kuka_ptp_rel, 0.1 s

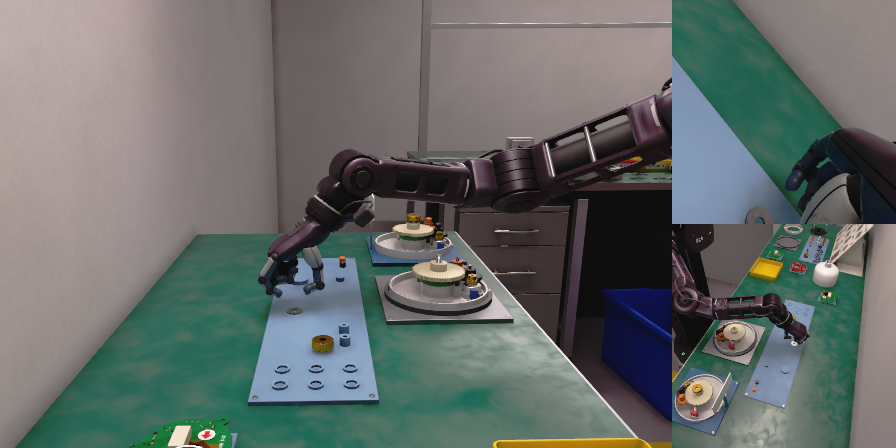R joints 56 31 -50 72 52 -62 5, 635 -153 31, 0 0 -100, 92 39 0, 18, tips 14 18 91, 14 61 92, 5 37 62, -8 34 55, -17 33 50. Torso joints 595. Base. Camera 445 591 332, 16 -96 -24, -99 -16 -1

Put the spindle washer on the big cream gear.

PTP_REL {A1 -0.52, A2 -0.20, A3 -0.09, A4 -0.53, A5 -0.21, A6 0.80, A7 -0.26}
GRIP(18.6)
